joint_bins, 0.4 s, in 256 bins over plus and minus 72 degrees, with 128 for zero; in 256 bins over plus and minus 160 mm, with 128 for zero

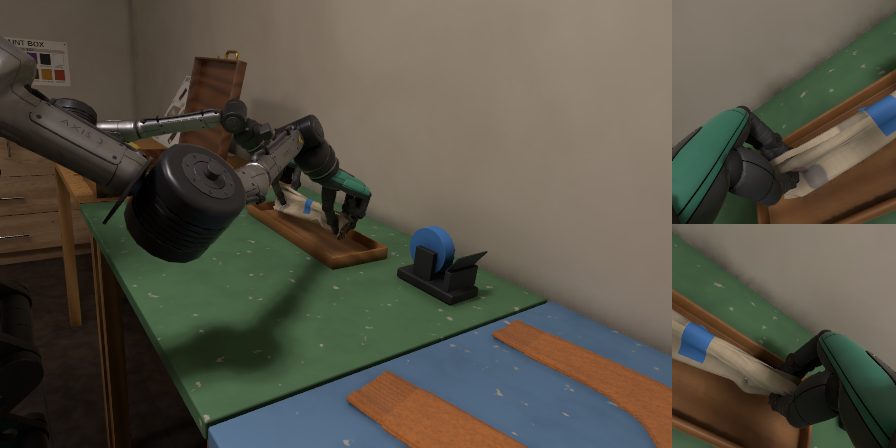R joints 62 18 -55 76 23 -66 47, 672 -57 831, 10 6 -99, 99 0 10, 0, tips 16 34 124, 25 51 126, 6 46 123, -10 43 56, -22 41 51. L joints 55 28 -42 81 26 -64 37, 674 159 830, 11 -7 -99, -99 -2 -10, 0, tips 15 -32 124, 24 -47 125, 5 -44 123, -10 -43 56, -22 -41 51. Torso joints 218. Base. Camera 145 -754 1120, 56 77 -31, 82 -57 8

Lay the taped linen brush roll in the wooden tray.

125 127 127 125 126 133 129 0 128 128 128 128 128 128 128 128 128 128 128 128 128 128 128 125 127 127 125 126 133 129 1 128 128 128 128 128 128 128 128 128 128 128 128 128 128 128 128 128 128 128
